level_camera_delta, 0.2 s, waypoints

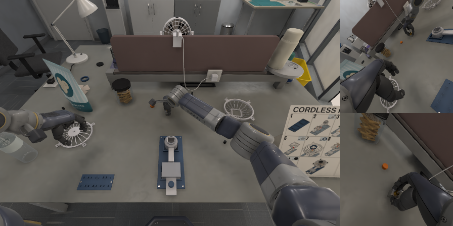R -10 599 550, 0 100 -1, -24 1 97, 18, tips 15 31 124, 24 63 125, 6 64 125, -10 40 65, -21 40 58. L -344 452 298, 0 100 0, -42 0 -91, 50, tips 15 -14 124, 23 -79 125, 6 -79 125, -10 -40 66, -21 -39 59. Base. Head 0 48. Camera 624, 0 74 67, 100 0 0

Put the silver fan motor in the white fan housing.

R500500500500500500484t503525490i498487496m499488495r500500497l501500498 L500500500t500500500i500500500m500500500r500500500l500500500 E499500
